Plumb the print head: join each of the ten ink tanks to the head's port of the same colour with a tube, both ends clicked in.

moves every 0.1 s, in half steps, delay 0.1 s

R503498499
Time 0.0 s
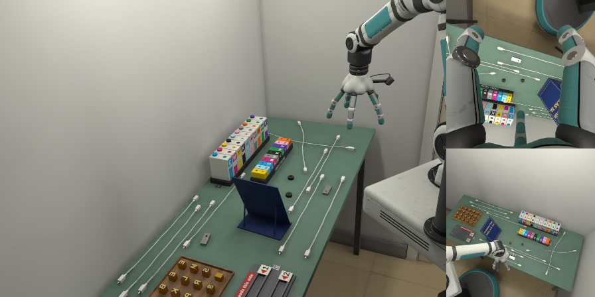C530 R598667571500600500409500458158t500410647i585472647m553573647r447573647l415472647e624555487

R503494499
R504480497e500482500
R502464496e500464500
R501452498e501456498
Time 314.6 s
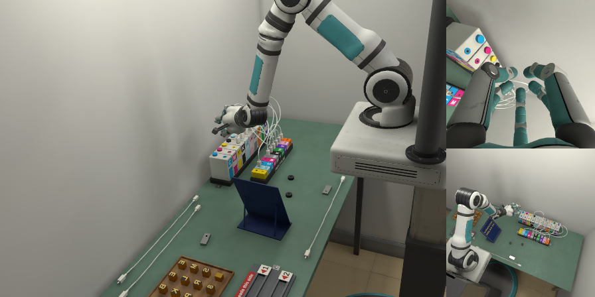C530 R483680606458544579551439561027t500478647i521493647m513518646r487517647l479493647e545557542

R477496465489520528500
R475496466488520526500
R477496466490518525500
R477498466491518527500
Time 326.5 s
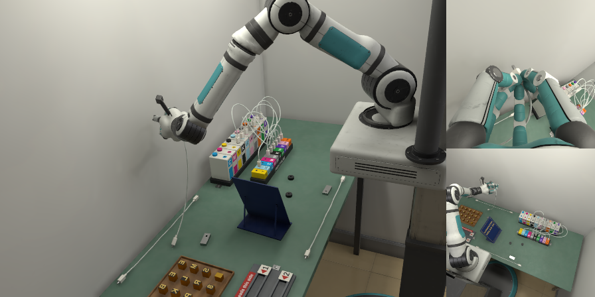C530 R437652562456526586581552526005t500490641i512495649m509507643r492507643l489496649e535561512

R534478502520482477500
R539494503519484475500
R539508503517484476500
R537518504517484474500
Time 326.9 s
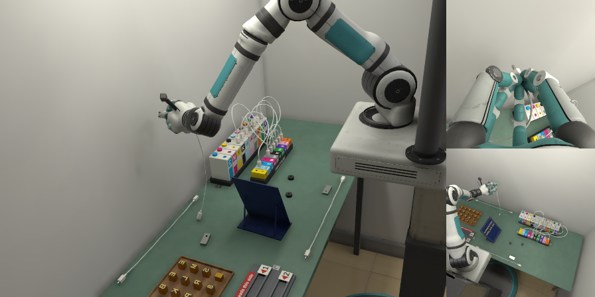C530 R443647562448521582583532545005t500490641i512495649m509507643r492507643l489496649e541555513

R536524505517486474500
R536524505517486474500
R534524506517484474500
R534526506517484474500
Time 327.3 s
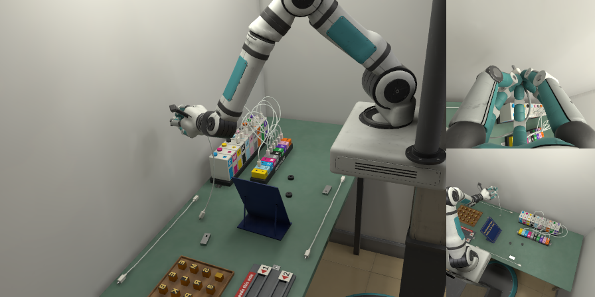C530 R450652562442522579581509557005t500490641i512495649m509507643r492507643l489496649e543553515

R533528504517484474500
R533530504517484474500
R534530506517484474500
R536530505517482474500
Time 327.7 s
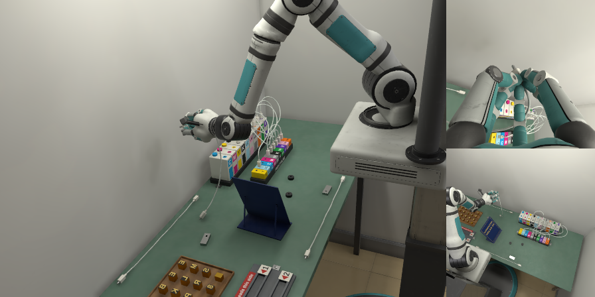C530 R457659563437524574573485567005t500490641i512495649m509507643r492507643l489496649e543553516

R536530505515482475500
R537530507515482475500
R536530505515482475500
R536532505515482475500
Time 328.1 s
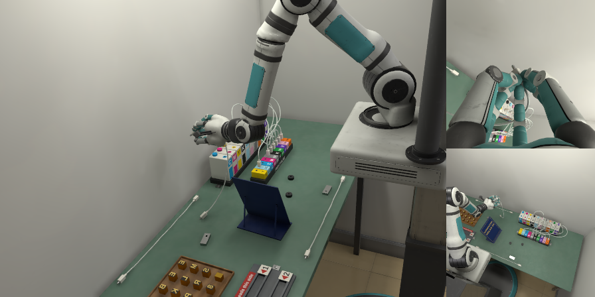C530 R464666564432528568558464573005t500490641i512495649m509507643r492507643l489496649e543553519

R537532507515482475500
R538532506515482475500
R538534506515482475500
R540536505514480473500
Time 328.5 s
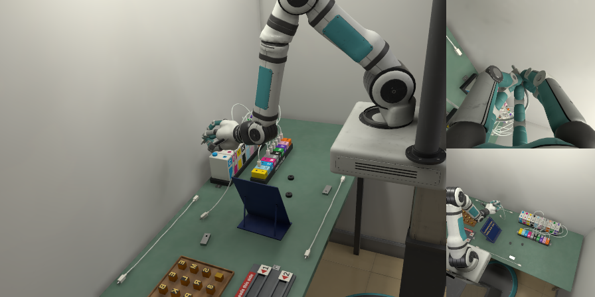C530 R472674565429534562539445574005t500490641i512495649m509507643r492507643l489496649e543554523

R541536507514480473500
R542538509513480476500
R543540506513480476500
R544540508512478474500
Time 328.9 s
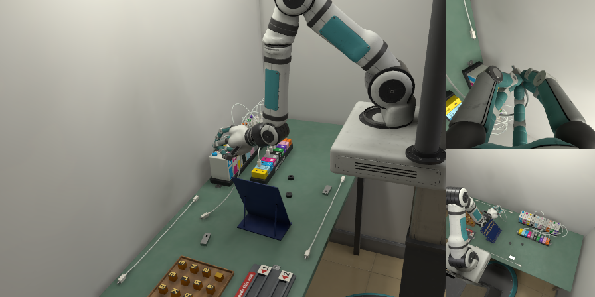C530 R479681566428541556518433572005t500490641i512495649m509507643r492507643l489496649e542556528

R546542509510478475500
R550544512511478477500
R553548514510478475500
R557552522510478475500
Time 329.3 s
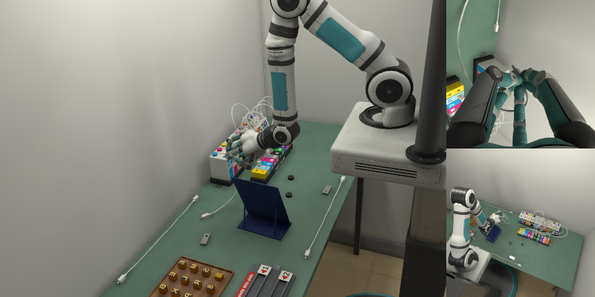C530 R490693567428551547490425565005t500490641i512495649m509507643r492507643l489496649e541559536

R561554531510478475500
R564556542509480478500
R566556555510482480500
R561550568513484485500
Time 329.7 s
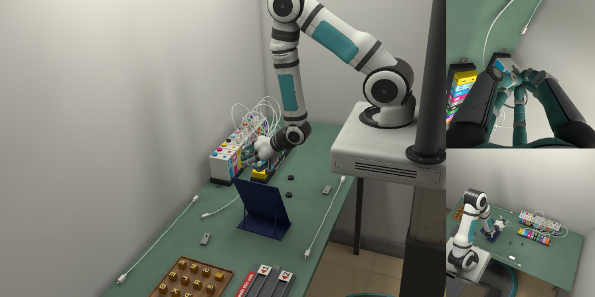C530 R503705574431561540465424556005t500490641i512495649m509507643r492507643l489496649e542566552

R554540581513486490500
R545536589514486493500
R535534592518486496500
R518538589520484499500
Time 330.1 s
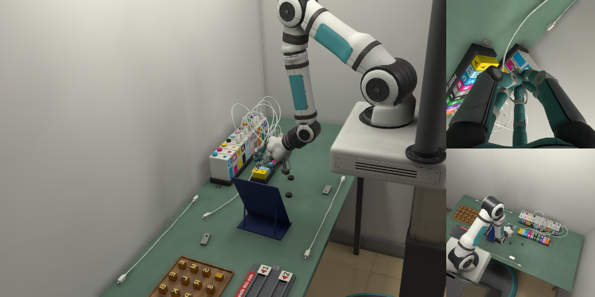C530 R514716591432563538453423543005t500490641i512495649m509507643r492507643l489496649e552575574

R500542580520484499500
R485540556513490498500
R474530530504496500500
R481514511
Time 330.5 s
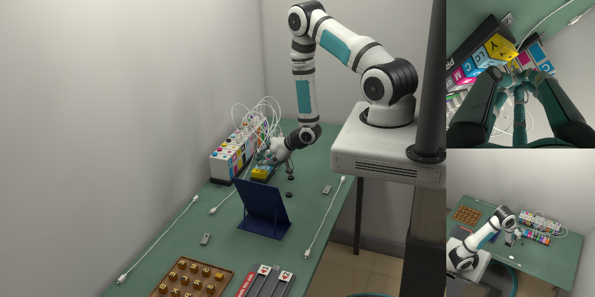C530 R515725608428559538448419527005t500490641i512495649m509507643r492507643l489496649e559586586

hold
hold
hold
hold
